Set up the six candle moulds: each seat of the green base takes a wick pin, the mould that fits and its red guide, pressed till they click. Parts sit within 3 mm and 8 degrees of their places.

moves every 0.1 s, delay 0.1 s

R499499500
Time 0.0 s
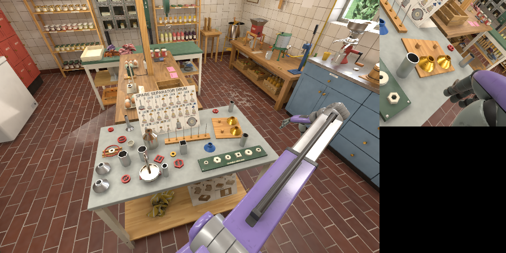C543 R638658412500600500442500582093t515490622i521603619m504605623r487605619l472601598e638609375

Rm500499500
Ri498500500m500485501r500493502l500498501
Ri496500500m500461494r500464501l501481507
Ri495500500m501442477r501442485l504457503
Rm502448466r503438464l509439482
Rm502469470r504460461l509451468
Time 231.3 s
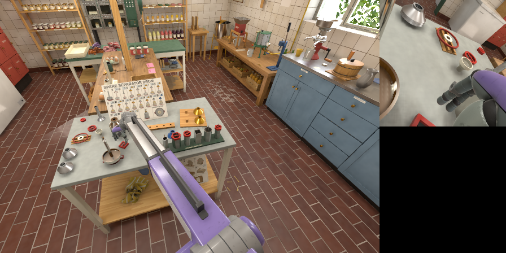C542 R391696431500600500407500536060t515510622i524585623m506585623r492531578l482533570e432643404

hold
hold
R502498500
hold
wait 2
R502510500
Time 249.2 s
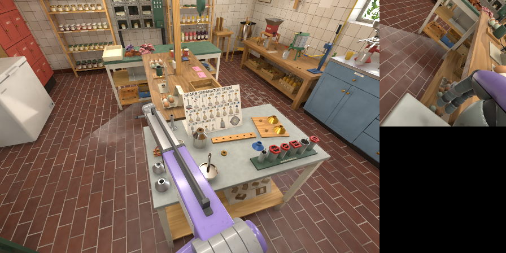C542 R431694474500600500473500596052t515514622i524581623m507581623r492531578l482532571e452640425

R513497499
R515498499
R513500499
R508500499
hold
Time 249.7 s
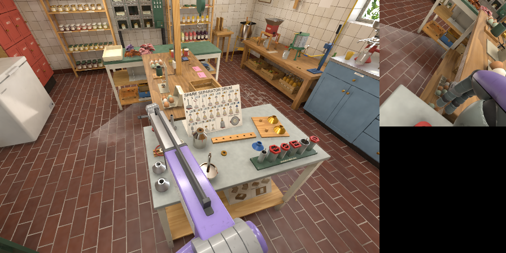C542 R436694474500600500473500596052t515514622i524581623m507581623r492531578l482532571e457640425

hold
R501510499
R501521499
R501525499
R501519500
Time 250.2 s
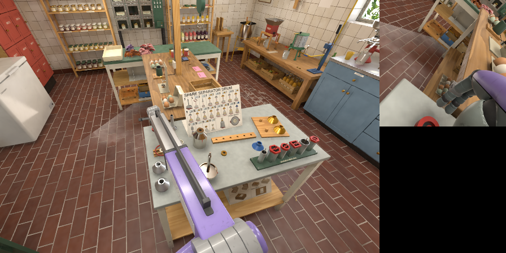C542 R436701474501600500473500596052t515514622i524581623m507581623r492531578l482532571e457646425

R501510500
R501504499
R501500499
Rt500501500i500499500m500499500
Rt500504500i500495500m500495500
hold
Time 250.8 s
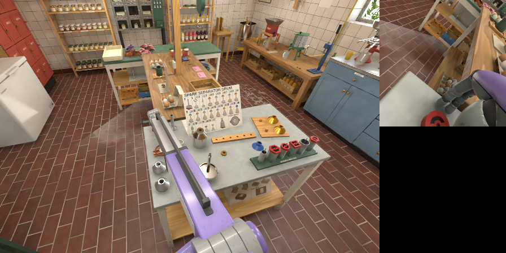C542 R436704474500600500473500596051t515515622i524581623m507580623r492531578l482532571e457649425

Ri500495500m500495500
Ri500495500m500495500
Rt500501500i500495500
Rt500502500i500495500m500496500
Rt499503500i500494500m500496500
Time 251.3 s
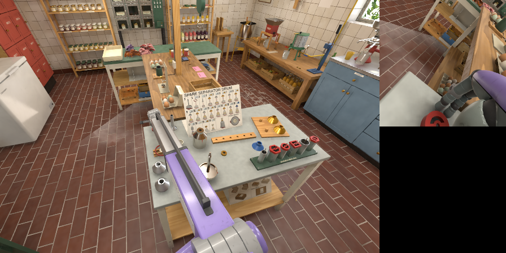C542 R436704474500600500473500596039t516518622i524572623m506572623r492531578l482532571e457649425

Rt499504500i500495500m500496500
Rt500504500i500494500m500496500
Rt500499500i500499500m500496500
Rt500502500i500497500m500499500
Rt501514497i499492498m500495498r500500497l500500498
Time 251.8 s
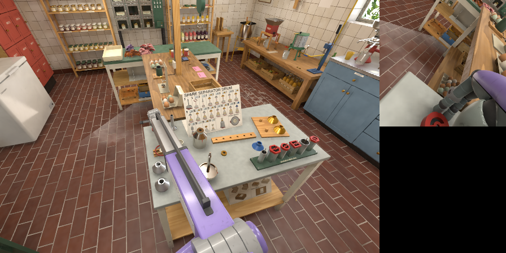C542 R436704474500600500473500596034t515519622i524568623m506567623r492531578l482532571e457649425

Rt503526492i498487497m499491496r500499496l501499497
R501498499t504533488i498484495m499487494r500499496l502499496
R501493499t503531489m499487495r500499496l502500496
R501486499i497482495m500486494r500499496l502500496
R501480499m500486495r500499496l501499496
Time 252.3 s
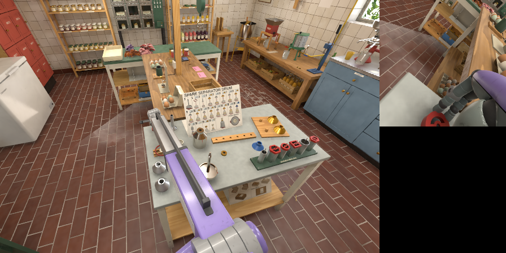C542 R436701474500600500473500596030t514522622i525567623m506567622r492530574l483531565e457647425

R501476500r500499496l501499496
R500473500r500499496l501499496
R500474500r500499496
R501483499r500499496l500500498
Rr500499496
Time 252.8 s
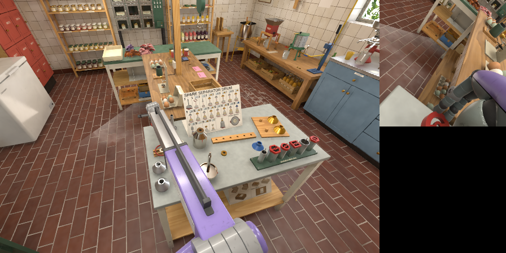C542 R436690474500600500473500596030t514522622i524567623m506567622r492529569l484530559e457637425

hold
Rr500500496l500501499
hold
R503492498
R509479496
R519468491
